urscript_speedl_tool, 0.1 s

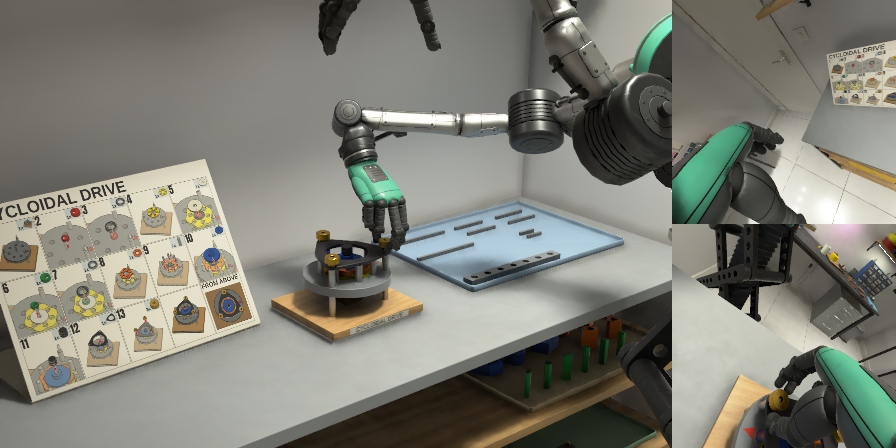R 85 640 1712, -1 100 0, 54 1 -84, 30, tips 15 25 124, 24 69 126, 7 69 125, -10 41 66, -21 39 59. L 52 207 1199, 0 100 -1, 100 0 3, 96, tips 15 12 123, 21 -106 124, 4 -106 125, -13 -107 122, -28 -104 102. Base. Camera 1572, 0 34 94, 100 0 0

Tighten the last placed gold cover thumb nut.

speedl(in_tool([-0.004, 0.001, 0.002, 0.00, -0.01, 0.08]), a=5) # right
rq_move(203) # right
set_thumb([0.000, 0.020, 0.000]) # right
set_index([0.000, -0.020, 0.000]) # right
set_middle([0.000, -0.020, 0.000]) # right
set_ring([0.000, 0.000, 0.000]) # right
set_little([0.000, 0.000, 0.000]) # right
speedl(in_tool([0.000, 0.000, 0.000, 0.00, 0.00, 0.00]), a=5) # left
rq_move(0) # left
set_thumb([0.000, 0.000, 0.000]) # left
set_index([0.000, 0.000, 0.000]) # left
set_middle([0.000, 0.000, 0.000]) # left
set_ring([0.000, 0.000, 0.000]) # left
set_little([0.000, 0.000, 0.000]) # left
set_base([0.000, 0.000, 0.00])
